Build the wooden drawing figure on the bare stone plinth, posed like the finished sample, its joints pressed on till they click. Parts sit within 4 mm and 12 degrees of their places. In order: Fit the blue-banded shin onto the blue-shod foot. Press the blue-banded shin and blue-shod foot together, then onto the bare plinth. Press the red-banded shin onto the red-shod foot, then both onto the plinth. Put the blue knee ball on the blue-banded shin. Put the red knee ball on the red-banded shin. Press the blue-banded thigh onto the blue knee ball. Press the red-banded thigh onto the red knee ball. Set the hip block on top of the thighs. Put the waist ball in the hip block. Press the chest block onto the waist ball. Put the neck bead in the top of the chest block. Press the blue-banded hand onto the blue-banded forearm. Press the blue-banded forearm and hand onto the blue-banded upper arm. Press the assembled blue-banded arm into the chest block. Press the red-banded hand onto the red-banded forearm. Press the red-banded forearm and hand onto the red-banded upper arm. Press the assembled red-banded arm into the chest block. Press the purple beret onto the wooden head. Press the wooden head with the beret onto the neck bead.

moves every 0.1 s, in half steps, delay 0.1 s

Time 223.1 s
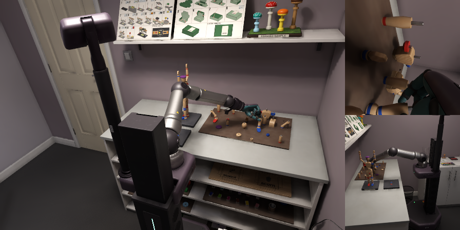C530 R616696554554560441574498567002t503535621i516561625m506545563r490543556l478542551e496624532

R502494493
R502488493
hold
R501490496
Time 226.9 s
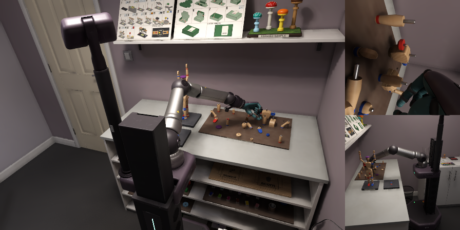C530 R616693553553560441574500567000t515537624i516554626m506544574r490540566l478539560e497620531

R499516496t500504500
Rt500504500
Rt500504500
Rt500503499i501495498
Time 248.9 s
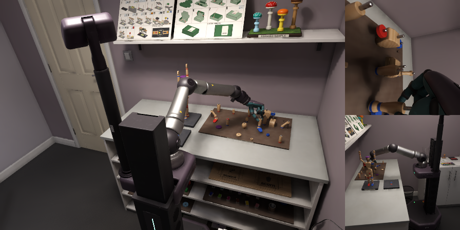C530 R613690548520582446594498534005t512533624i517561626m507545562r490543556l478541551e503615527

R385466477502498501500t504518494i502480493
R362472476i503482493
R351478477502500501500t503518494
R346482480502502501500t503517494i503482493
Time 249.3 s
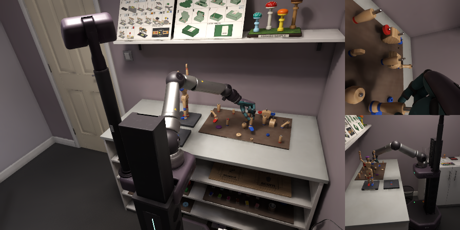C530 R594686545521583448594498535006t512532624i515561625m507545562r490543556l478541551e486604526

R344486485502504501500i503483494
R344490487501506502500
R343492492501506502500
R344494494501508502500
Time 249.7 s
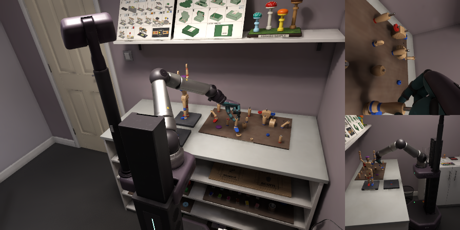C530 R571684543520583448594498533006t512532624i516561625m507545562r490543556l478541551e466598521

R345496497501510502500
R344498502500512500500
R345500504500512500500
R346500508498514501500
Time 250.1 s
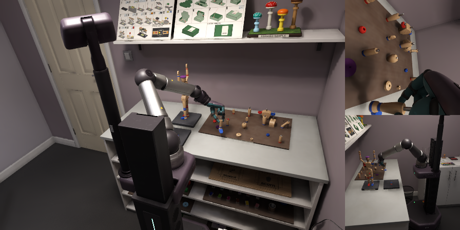C530 R544684543517584448596498527006t512532624i516561625m507545562r490543556l478541551e449596515

R346500508499516502500t502516495
R347500511499518502500
R346500514499518502500e424512462
R347498518498520501500
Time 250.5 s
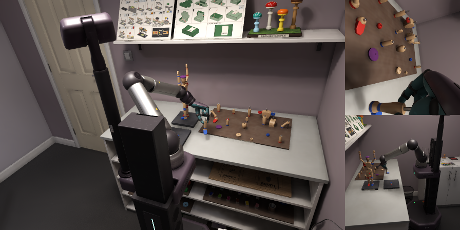C530 R521684544512583446598499519006t512532624i516561625m507545562r490543556l478541551e437596508

R345498518498524501500
R349498519497526503500
R353500518497528503500t503517494i502484494
R373500516497528503500
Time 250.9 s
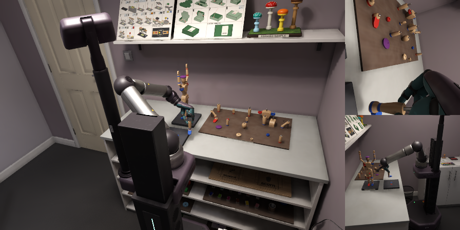C530 R500683546505583444600499508006t512532624i516561625m507545562r490543556l478541551e428599503

R395502512497524503500
R426506505497520503500
R452510500
R474510497498508501500
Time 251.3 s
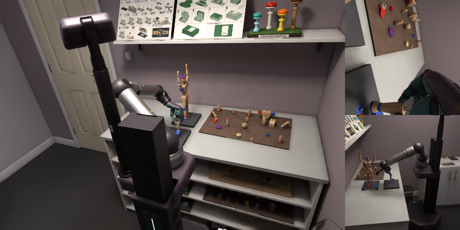C530 R486685547498582443600500496006t512533623i515562625m507545562r490543556l478541551e425602503

hold
hold
R499500498501502502500
hold
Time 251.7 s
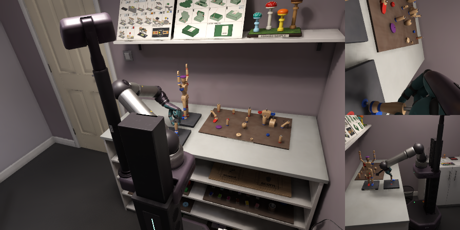C530 R485685547498582443600499495005t512533623i515562625m507545562r490543556l478541551e425602503

hold
R501502498501506498500
R502504499501510496500
R502508499502516493500
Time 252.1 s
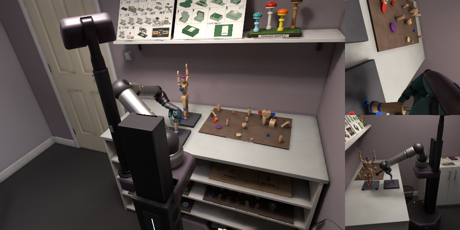C530 R484686547496582443600499492005t512533623i515562625m507545562r490543556l478541551e425603504

R502508501502518491500
R504508501502518491500
R504506499500516494500
R502504499501510496500
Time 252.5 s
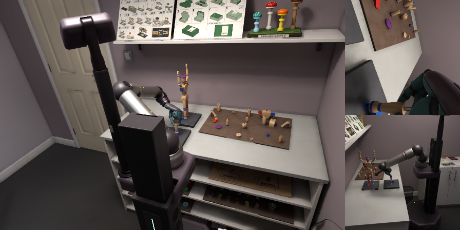C530 R485687548495583444598495483005t512533623i515562625m507545562r490543556l478541551e425606507

hold
hold
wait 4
R503498495
hold
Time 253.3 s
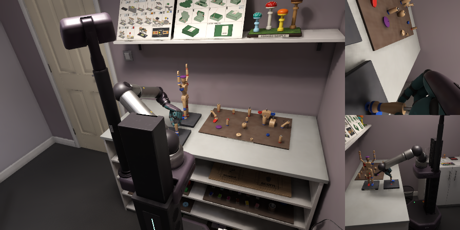C530 R485687548494583444598494481005t512533623i515562625m507545562r490543556l478541551e425607507

hold
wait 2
R500502500
R500506500
R500510500
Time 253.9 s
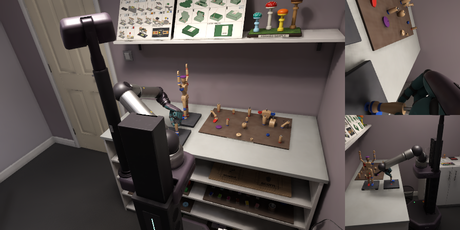C530 R485688548494583444598494481005t512533623i515562625m507545562r490543556l478541551e425607507

R501510498
R501510496
R501508496
R501506498
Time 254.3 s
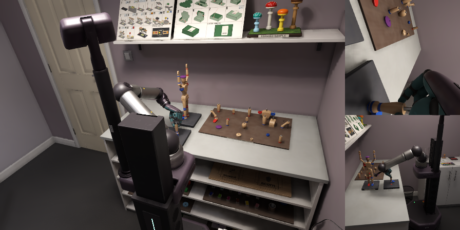C530 R485689548494583444598494481005t512533623i515562625m507545562r490543556l478541551e425608508

hold
hold
R501500498
hold
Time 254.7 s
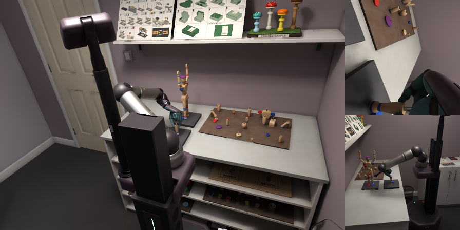C530 R485690548494583444598494481005t512533623i515562625m507545562r490543556l478541551e425608508

hold
R501500496t504527489i505474489m500500501r500500501
R499502496t506538481i508463480
R499502498502500499500t506539480i508462479
Rr500500499
hold
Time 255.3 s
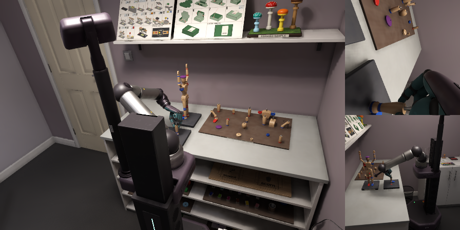C530 R485690548495583445598494481004t511534623i516562625m507545563r490543556l478541551e424608508

hold
R499500498499502498500
R498500499499506496500
hold
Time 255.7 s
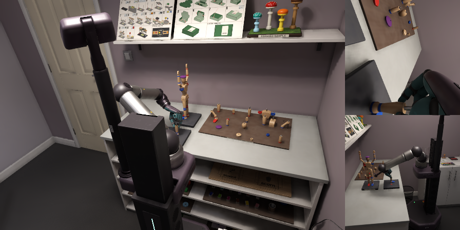C530 R485690548495583445598493481004t511534623i516562625m507545563r490543556l478541551e424609508

R498502499
R499506496
R499510496500500500500
R497514497
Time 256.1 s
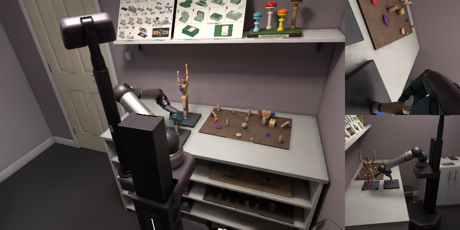C530 R485691548495583444597491479004t510534623i516562625m507545563r490543556l478541551e424610509

R498516499
R497518497t510537480m500500499
R497518497
Rt511536482i509460478
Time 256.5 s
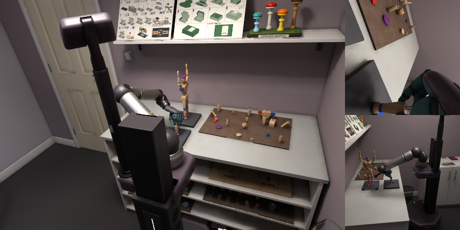C530 R485691548496583444597491479003t509535622i515563625m507545563r490543556l478541551e424610509

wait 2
R499510496
R499504496t508528488i506468485
R501500496t503510497i502488497
R501496496t500499500i500501500
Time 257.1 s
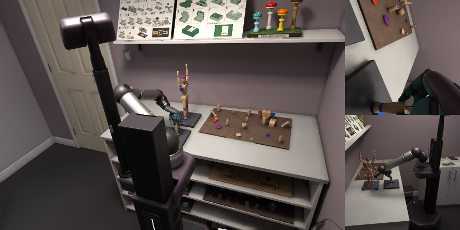C530 R484691548496583444597491479004t509535623i515563626m507545562r490543556l478541551e424610509

R501496496t500497500i500503500
Rt500496500i500505500
Rt503491501i500507500m500499505r500500503l500500503
Rt505492501i500505499m500499506r500499504l500499503
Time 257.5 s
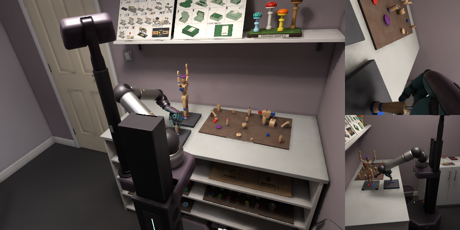C530 R484691548495583444597491479012t509529623i515568626m507544563r490543556l478541552e424610509

Rt505495501i500501499m500500506r500498507l501498506
R501496498i500499500m499500506r500499504
R500486492m499500506r500501503l500500503
R499474484m500499504r500500502l500500502
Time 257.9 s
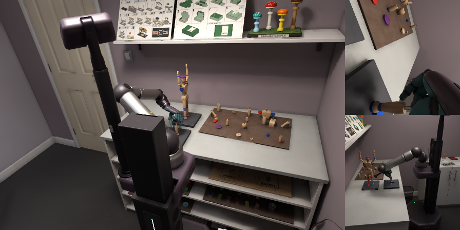C530 R484691548495583444597492479017t514524624i515570625m506544571r490541563l479539557e424609508

R498456471501498498500t501500500i500499500m500500502r500500502l500500502
R502438458501494498500m500500501
R514422442504484493500r500499501e476442424
R530412431506474492500t500499500i499501500r500499501
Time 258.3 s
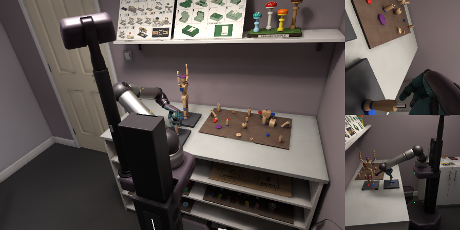C530 R484684544497583445598491480017t515524624i515570626m506543574r490541565l478539559e423603502

R554420436507464490500i500501500
R578434452507456490500r500500501
R602456478507452490500
R617472501506450492500
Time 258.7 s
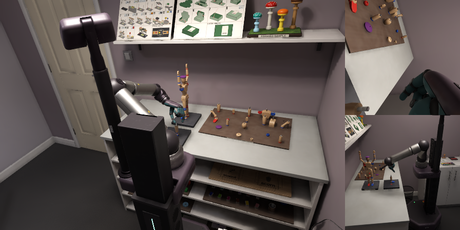C530 R493673536510585449599487498018t515523624i515571626m506543574r490540566l478539559e422593489

R629486521507450494500
R633494536505450496500
R637502547503452497500
R637506556504454499500
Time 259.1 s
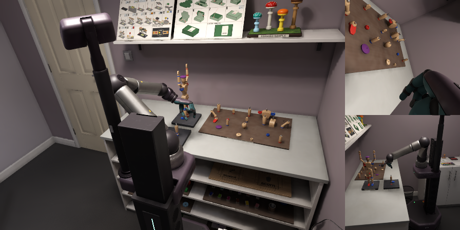C530 R512670539525586456596484523018t515523624i515571626m506543574r490541566l478539559e427589491

R637510562502456499500
R636510564502458499500
R634512567500460500500
R633514569501460502500
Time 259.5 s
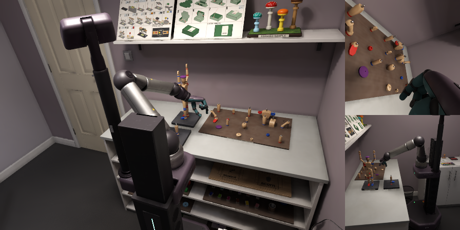C530 R533672549534586463589484543018t515523624i515571626m506543574r490541566l478539559e437589501

R633516571499460502500
R633516571497462503500
R632516574496462501500
R632516574496464501500
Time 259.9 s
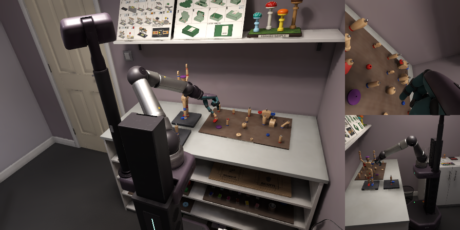C530 R552674561540586468578486561018t515523624i515571626m506543574r490541566l478539559e454589510

R632518574494464502500
R632518574494464502500
R634518573492464502500
R634520573492464502500
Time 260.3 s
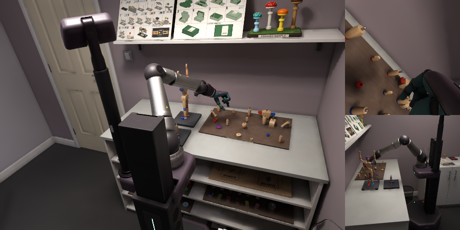C530 R571677573545585473566490575018t515523624i515571626m506543574r490541566l478539559e475591516

R633520571492464500500
R635522569490464501500
R634524565489464499500
R631526557489466499500
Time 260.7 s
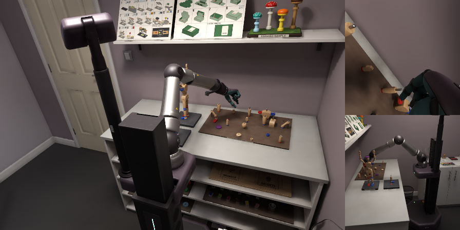C530 R593681586550584477549496587018t515523624i515571626m506543574r490541566l478539559e500597517

R615528543491470498500
R596528528493478498500
R570526513496484499500
R549524502
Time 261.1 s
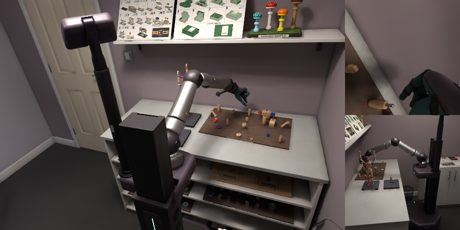C530 R608685593553582479536500593018t515523624i515571626m506543574r490541566l478539559e518607516

R529516498
hold
hold
hold
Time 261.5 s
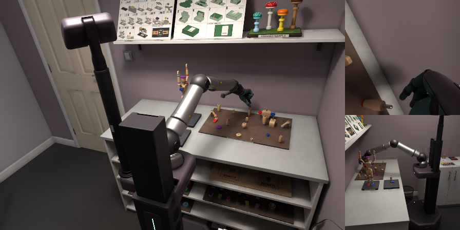C530 R612687593554582480534500594018t515523624i515571626m506543574r490541566l478539559e522610515

hold
R499510498
R499520498
R499534498
R498540499
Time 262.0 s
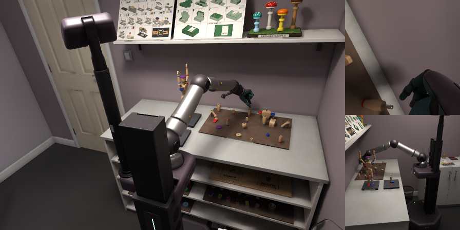C530 R612689593554582480534500594018t515523624i515571626m506543574r490541566l478539559e522611515

R498542499
R498540499
R497536497
R499528498
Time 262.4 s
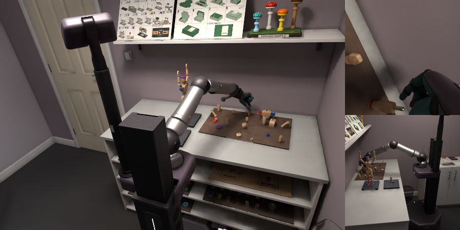C530 R612695593554582480534500594018t515523624i515571626m506543574r490541566l478539559e522614517

R499516498
R499508498
hold
Rt500504500i499495500
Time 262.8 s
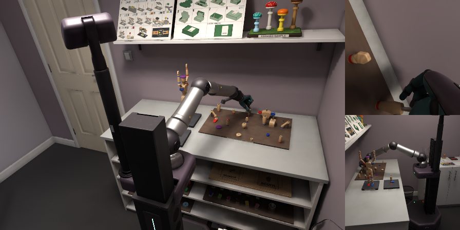C530 R612698593554582480535500594018t515523624i515571626m506543574r490541566l478539559e522615518

hold
Ri500494500
Rt500503501i501494500
Rt500503501i501494500
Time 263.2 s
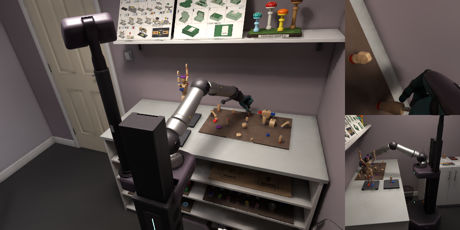C530 R612698593554582480534500594011t515527624i515564626m506543574r490541566l478539559e522616518

Rt500504500i500494500
Rt500506500i500494500
Rt501506498i501495498
Rt501512497i502488496m500500498r500500498l501500498
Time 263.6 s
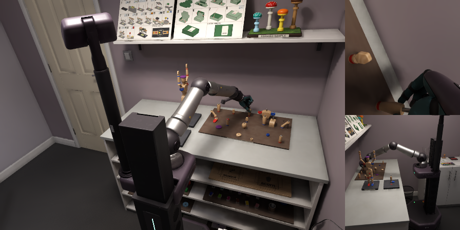C530 R612698593554582480534500594007t515530625i515561626m506543574r490541566l478539559e522616518

Rt502518494i503483493m500500497r500500497
Ri503482493m500500497l501500497
Rt501519494i503482493m500500497r500500497
Rm500500497r500500497l500500498
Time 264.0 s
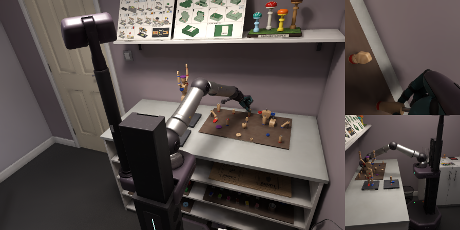C530 R612698593554582480534500594006t515531625i516560625m506544570r490540562l479540556e522616518

Rm500500497r500500497l500500498
Rm500500497r500500497l500500498
hold
Rm500500497r500501497l500501498
hold
Rm500500497l500501498
R498498499r499501498
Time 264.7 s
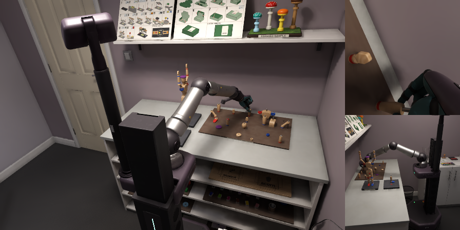C530 R612698593554582480534500594006t515531625i516560625m506544565r490541557l479541552e522616518

hold
Rm500501499r499501499l500501499
hold
hold
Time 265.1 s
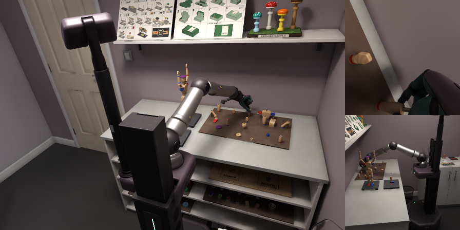C530 R612698593554582480534500594007t515531625i516560625m507545563r490542556l478542551e522615518

R498488499
R495476497
R480462495499500498500
R457452494
R421452492
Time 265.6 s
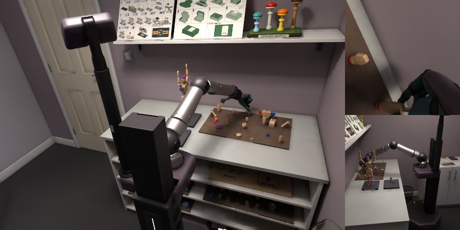C530 R610694592554582480534500594007t515531625i516560625m507545563r490542556l478542551e520612517

R386460490499498498500
R361470489
R348480486
R344486487500496500500
